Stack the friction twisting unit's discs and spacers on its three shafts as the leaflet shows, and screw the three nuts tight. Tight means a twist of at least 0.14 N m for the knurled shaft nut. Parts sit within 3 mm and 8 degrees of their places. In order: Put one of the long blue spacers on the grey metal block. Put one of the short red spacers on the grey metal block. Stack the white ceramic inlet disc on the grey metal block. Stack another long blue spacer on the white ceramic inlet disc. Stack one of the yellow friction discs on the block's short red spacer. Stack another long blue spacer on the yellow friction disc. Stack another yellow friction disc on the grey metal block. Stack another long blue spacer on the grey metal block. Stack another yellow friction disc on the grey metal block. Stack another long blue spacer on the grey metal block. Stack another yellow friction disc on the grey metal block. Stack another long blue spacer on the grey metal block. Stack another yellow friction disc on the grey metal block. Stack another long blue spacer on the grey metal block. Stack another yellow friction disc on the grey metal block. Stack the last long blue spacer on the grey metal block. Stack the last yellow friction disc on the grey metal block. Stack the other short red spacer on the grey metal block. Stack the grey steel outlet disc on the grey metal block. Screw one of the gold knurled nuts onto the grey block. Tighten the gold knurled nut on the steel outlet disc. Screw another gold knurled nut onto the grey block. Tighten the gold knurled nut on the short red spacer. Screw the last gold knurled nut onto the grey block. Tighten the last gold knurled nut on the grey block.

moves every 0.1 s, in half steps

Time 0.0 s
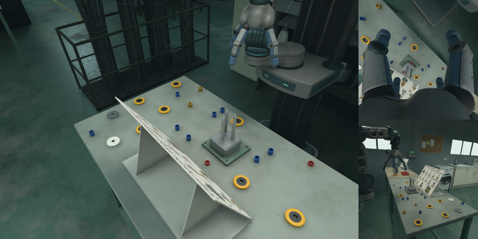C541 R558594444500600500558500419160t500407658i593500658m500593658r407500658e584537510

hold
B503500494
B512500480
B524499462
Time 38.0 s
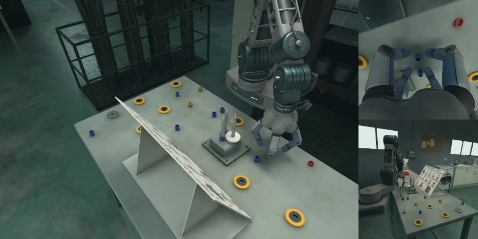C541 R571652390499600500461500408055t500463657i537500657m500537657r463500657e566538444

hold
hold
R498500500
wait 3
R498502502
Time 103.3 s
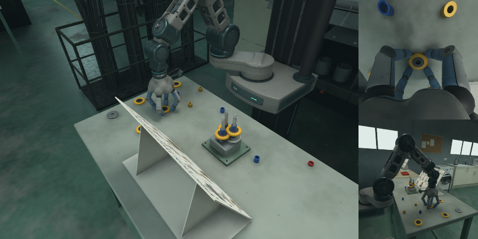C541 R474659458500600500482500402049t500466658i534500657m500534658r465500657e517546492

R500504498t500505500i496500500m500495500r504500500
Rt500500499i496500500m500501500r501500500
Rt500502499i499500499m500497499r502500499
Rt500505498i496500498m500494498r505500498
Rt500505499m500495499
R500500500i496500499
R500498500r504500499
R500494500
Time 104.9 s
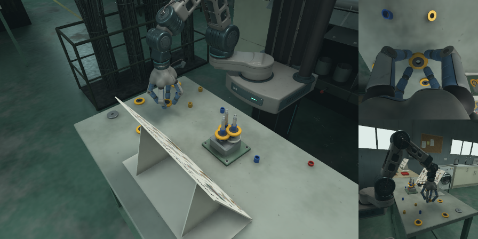C541 R479646453499600500484500401047t500467657i533500657m500534658r466500657e525542495

R540456463500492498500
R542458461500492500500
R544460461500492500500m500494498
R544464461500492498500
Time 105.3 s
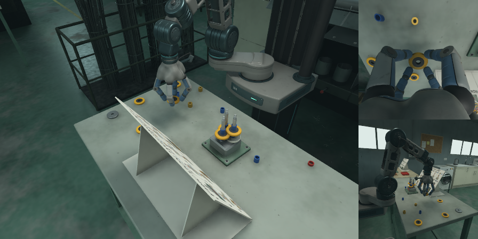C541 R488637446499600500489500401047t500467657i533500657m500534658r466500657e530540495

R544466459500492498500
R545466457500492500500
R547466456500490500500
R545466457500490498500
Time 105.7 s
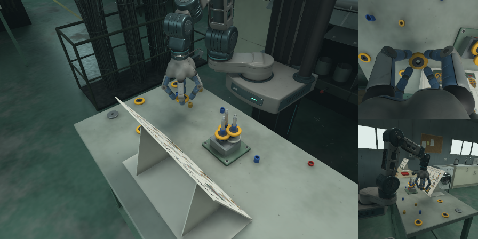C541 R497629437499600500495500400047t500467657i533500657m500533658r466500657e534539494

R546468459500492498500
R548470458500492500500
R547470456500492500500
R547472454500492500500
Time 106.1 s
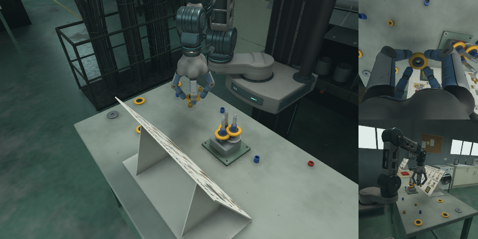C541 R507623428500600500501500400047t500467657i533500657m500533658r466500657e536539492

R547474454500492498500
R547474456500492498500
R547476456500492500500
R549478456500490500500
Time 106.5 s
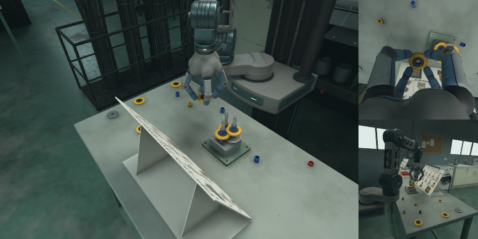C541 R517617419500600499507499400047t500467657i533500657m500533658r466500657e537539487

R551480454500492500500
R551484454500494500500
R549490454
R542506459500498498500
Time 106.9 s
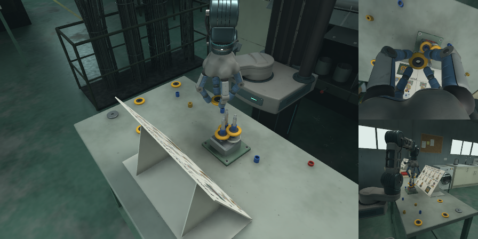C541 R526614410500600500511500401047t500467657i533500657m500533658r466500657e538539480

R533520470
R518516484
R507506495500500500500
hold
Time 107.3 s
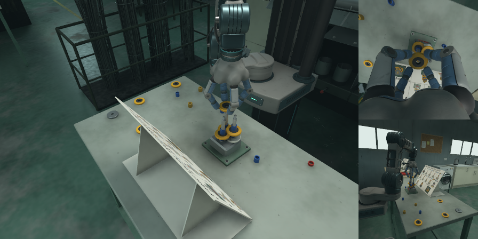C541 R532617405500600500512500401047t500467657i533500657m500533658r466500657e539539476

hold
R500508500
R500516502
R500522502
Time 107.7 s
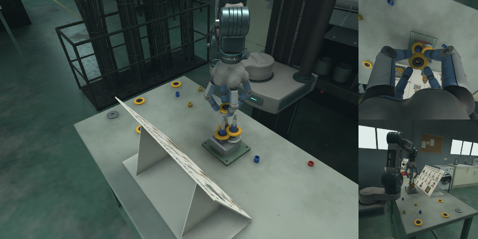C541 R532619405500600500512500401047t500467657i533500657m500533658r466500657e539539475

R500522500
R500520500
R500522500
R500534500
